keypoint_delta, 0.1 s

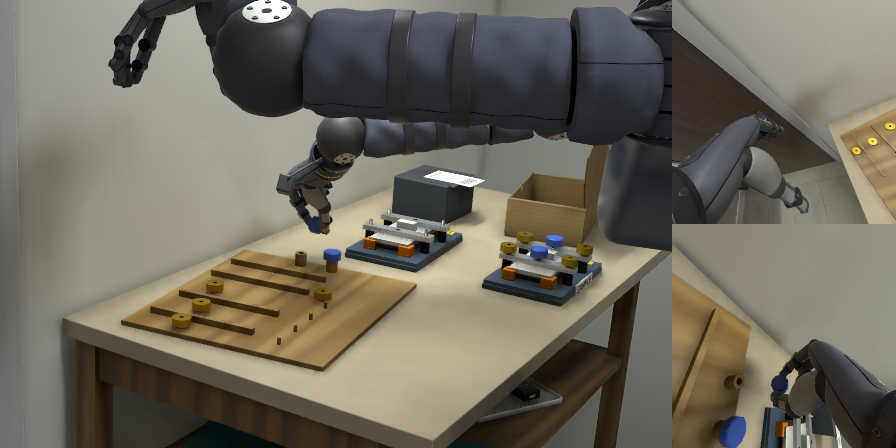R -2 514 1703, 26 89 37, -68 -10 73, 13, tips 15 27 124, 15 64 126, 7 45 63, -10 43 56, -22 42 50. L -164 221 1255, 0 100 0, 95 0 -30, 96, tips 15 12 123, 21 -106 124, 4 -106 125, -13 -107 122, -28 -104 102. Base. Camera 578, 2 29 96, 100 -6 0

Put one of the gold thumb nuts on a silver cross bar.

R509489501466512490485514473t501513497i502488497m500500500r500500500l500500500 L500500500 B500500500
